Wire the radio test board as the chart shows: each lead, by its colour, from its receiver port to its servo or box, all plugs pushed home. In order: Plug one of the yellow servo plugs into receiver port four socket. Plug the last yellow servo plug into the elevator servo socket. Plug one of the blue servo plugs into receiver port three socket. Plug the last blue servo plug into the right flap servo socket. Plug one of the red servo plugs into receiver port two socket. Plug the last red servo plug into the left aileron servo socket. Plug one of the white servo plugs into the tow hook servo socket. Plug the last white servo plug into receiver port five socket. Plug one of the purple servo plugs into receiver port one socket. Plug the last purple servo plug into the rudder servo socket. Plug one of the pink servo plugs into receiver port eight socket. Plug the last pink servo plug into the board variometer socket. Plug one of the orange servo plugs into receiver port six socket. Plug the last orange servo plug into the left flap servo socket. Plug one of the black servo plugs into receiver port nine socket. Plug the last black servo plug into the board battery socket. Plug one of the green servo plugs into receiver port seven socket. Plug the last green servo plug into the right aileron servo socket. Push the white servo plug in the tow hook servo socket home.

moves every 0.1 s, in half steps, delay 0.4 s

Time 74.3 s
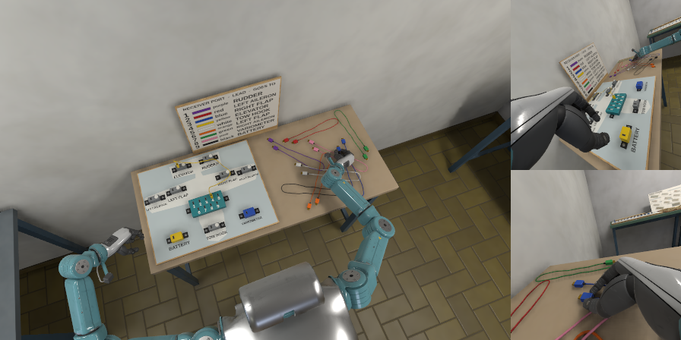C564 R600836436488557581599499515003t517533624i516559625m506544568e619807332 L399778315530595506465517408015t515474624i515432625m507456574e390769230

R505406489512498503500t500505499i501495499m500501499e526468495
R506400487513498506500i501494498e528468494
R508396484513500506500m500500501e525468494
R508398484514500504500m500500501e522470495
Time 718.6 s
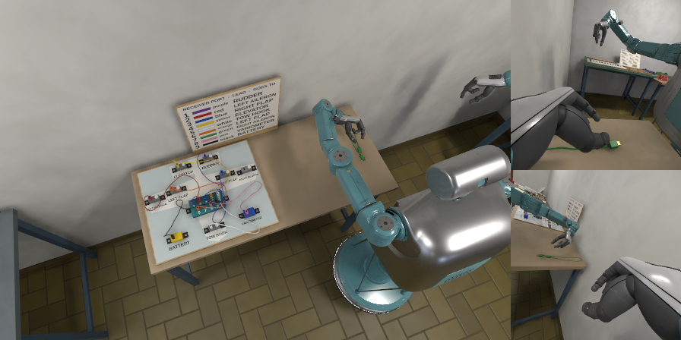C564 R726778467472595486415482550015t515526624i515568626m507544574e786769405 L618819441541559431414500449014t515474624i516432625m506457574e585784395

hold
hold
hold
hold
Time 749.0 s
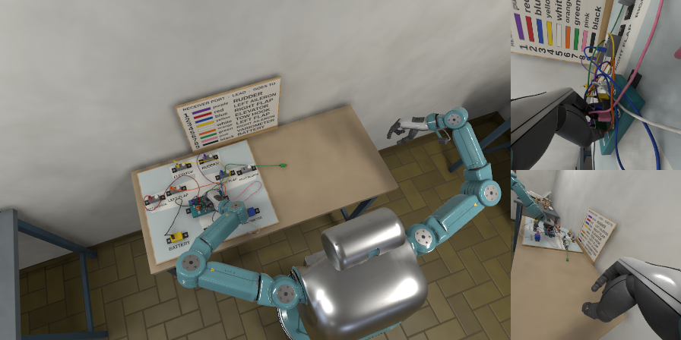C564 R640778417472595486415482550015t515526624i515568626m507544574e700769356 L446826366438578489540519410000t511462623i515439626m507455563e449767292

Lt507479491i505526489m500500502
Lt505496498i502509496m500501505
L498502499499500497500t504508501i500496499m500503508
L497500498502502485500t504510501i500494499m499501509
L495500497504504472500t504510501i499494500
L494498499503504464500t502509501i499494501
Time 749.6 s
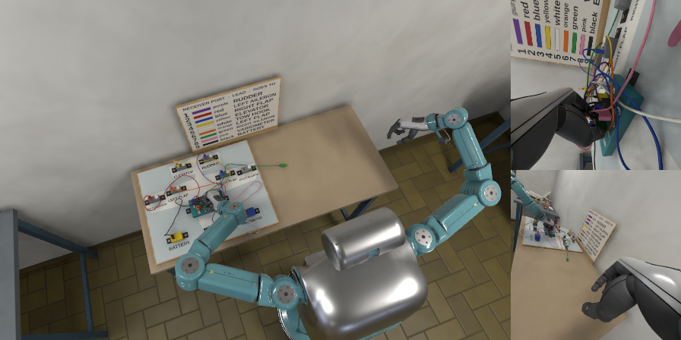C564 R640778418472595486415482550015t515526624i515568626m507544574e700769356 L446826366438578489536517408001t511463623i515439626m507455563e449766290

L493498500504506463500t502506501m500500502
L493498500506506464500t502505501m500500502
L494498499506504464500
L493490500504504463500t500498500
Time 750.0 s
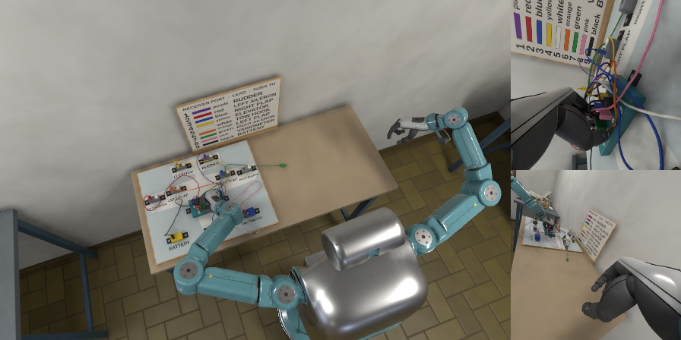C564 R640778417472595486415482550015t515526624i515568626m507544574e700769356 L446826365449586491537513408011t515472624i515435625m506457573e448767282

L492480502504506463500t499496500m500499501
L491476499506506464500i500501500
L492478497506506468500i500502500
L496486500504504479500
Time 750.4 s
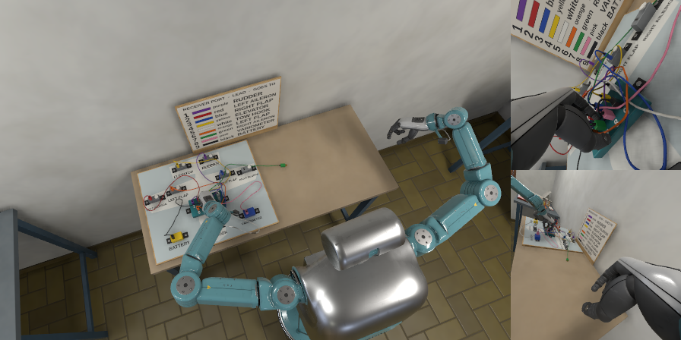C564 R640778418472595486415482550015t515526624i515568626m507544574e700769356 L446826365474596496536506407018t517477625i515432626m506457574e448768274

Lm500500499
hold
hold
hold
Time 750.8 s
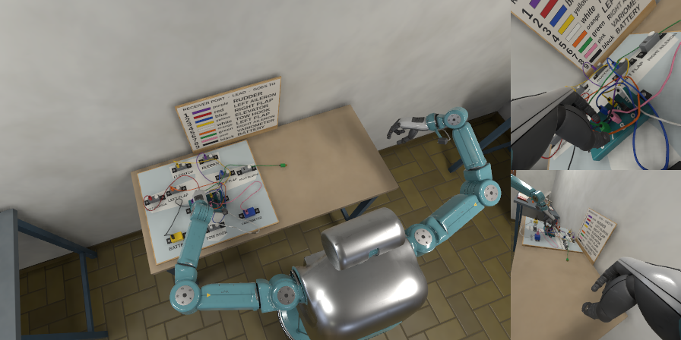C564 R640778417472595486415482550015t515526624i515568626m507544574e700769356 L445821365498600500533501405014t516473625i515433626m506456575e448768270

hold
L498502499t499494500i500506500
hold
Lt500494500i501506500
Li500504500
Lt501490497i502511497m500500499
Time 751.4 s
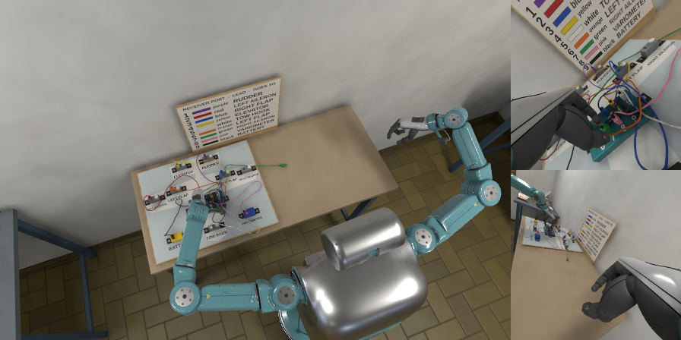C564 R640778418472595486415482550015t515526624i515568626m507544574e700769356 L445821366500600500532500405012t516472625i515434626m506456574e448768270

Lt500497500i500503500m500500501
L500504500t500492497i501508497m500500499
L500506500t501486495i502514494m500500497
L501508498t500502501i500498501m500500501
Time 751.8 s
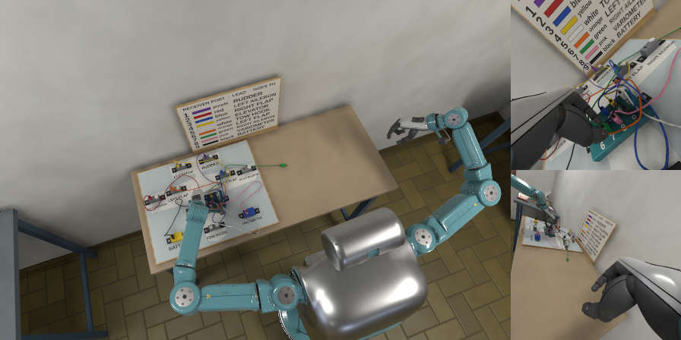C564 R640778418472595486415482550015t515526624i515568626m507544574e700769356 L445821365500600500532500405003t515467625i516440626m506456574e448768270

L501510498m500500501
L501512498497500498500t500499499i501502499m500500501
L501514498494500499500t500492497i501508497m500500497
L502518497498500499500t500493498i501505498
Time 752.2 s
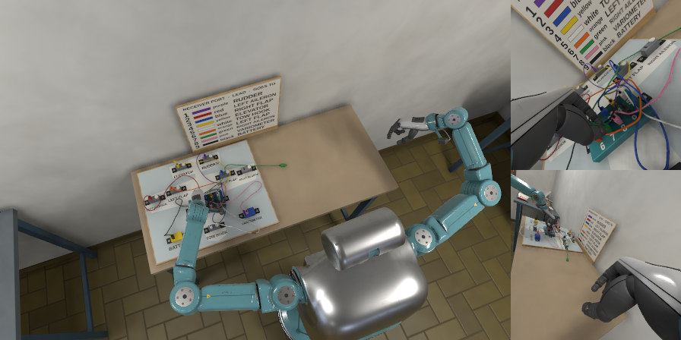C564 R640778418472595486415482550015t515526624i515568626m507544574e700769356 L445821366500600501532501405000t516461623i516445624m506456572e448768270

L504518493503500502500m500500497
L503520492498500499500t500493498i501507498m500500497
L502522497492500497500t500495498i501507498m500500497
L502524497t500497499i501506499m500500497
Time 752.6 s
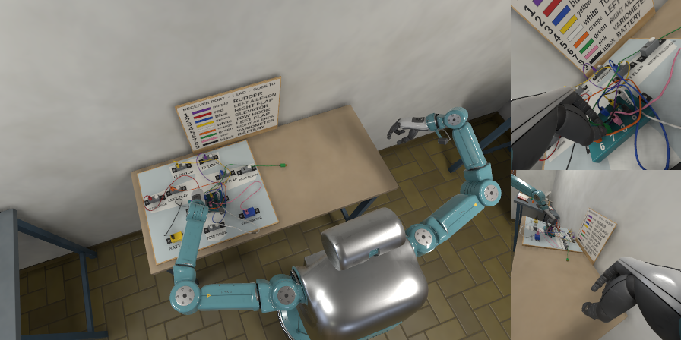C564 R640778418472595486415482550015t515526624i515568626m507544574e700769356 L445822366500600501532501405000t515461623i516446624m506456572e448768270

L501524494497500498500t500498499i500503499m500500497
L501520494t500499500i500502500
L501516494i500501500m500500499
L502510497t500500501i500501500m500500502
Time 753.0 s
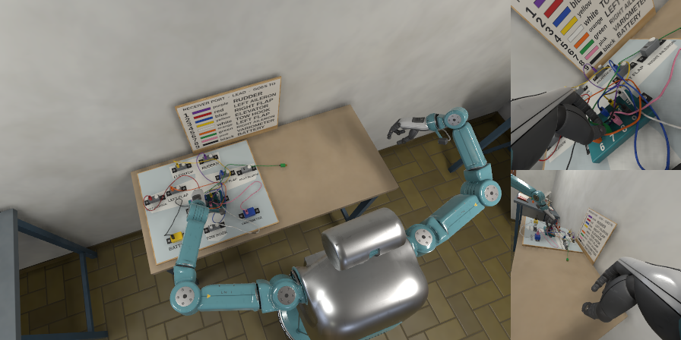C564 R640778417472595486415482550015t515526624i515568626m507544574e700769356 L445822366499600501532501405000t515461623i516446625m506456568e448768270

L502508497m500500503
L502506497498500499500m500500503
Li500501500m500500503
hold
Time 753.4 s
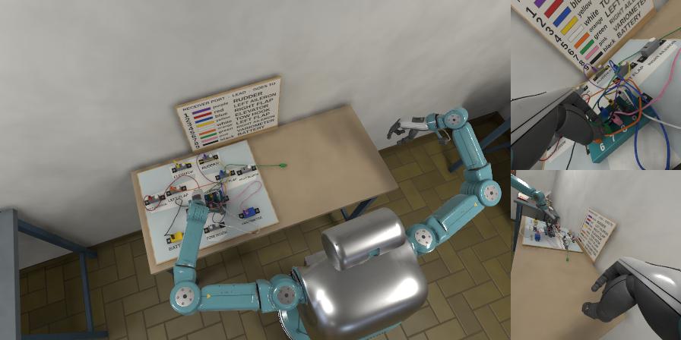C564 R640778418472595486415482550015t515526624i515568626m507544574e700769356 L445821366500600501532501405000t515461624i516445625m506456567e448768270

hold
L501504498t500501500i500501500m500500501
L501502498t500504500i500497500m500500502
L501498498t500508500i499493500
L501492498t500509500i499492500m500500502e498490499
L500480500i499493500
L502468501m500500501
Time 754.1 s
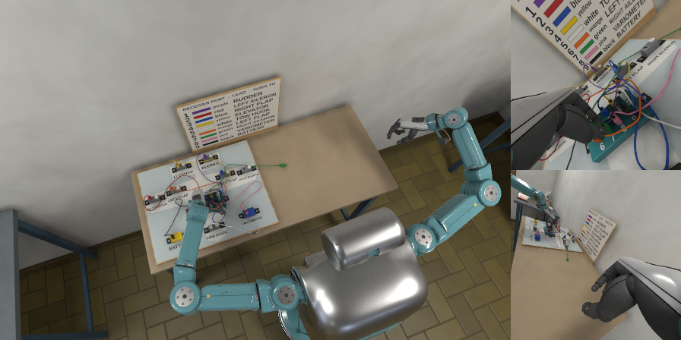C564 R640778418472595486415482550015t515526624i515568626m507544574e700769356 L445821366500600500532500405000t515461624i516444626m506456571e448768270

L503462502i500497500
L508456503
L511454505i500499500
L511456505i500501500
